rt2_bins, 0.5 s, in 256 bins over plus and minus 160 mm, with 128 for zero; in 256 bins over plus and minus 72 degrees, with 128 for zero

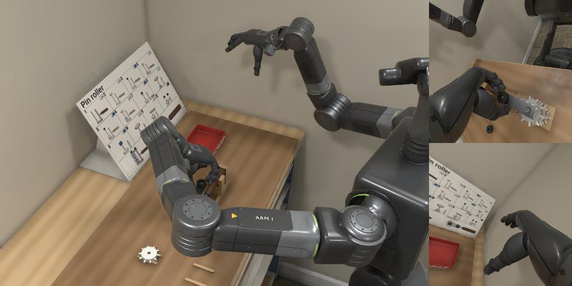R 598 -182 331, 38 -1 -92, 92 0 38, 96, tips 15 -12 123, 21 106 124, 4 106 125, -13 107 122, -28 104 102. L 470 175 157, 0 0 -100, 41 91 0, 33, tips 15 -22 125, 24 -70 126, 6 -71 125, -10 -40 66, -22 -39 59. Base. Camera -148 914 1100, 47 -61 -64, -78 -62 1

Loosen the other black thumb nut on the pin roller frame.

0 128 127 128 128 128 128 0 128 128 128 128 128 128 128 128 128 128 128 128 128 128 128 127 127 128 128 129 75 166 128 128 128 128 128 128 128 128 128 128 128 128 128 128 128 128 128 128
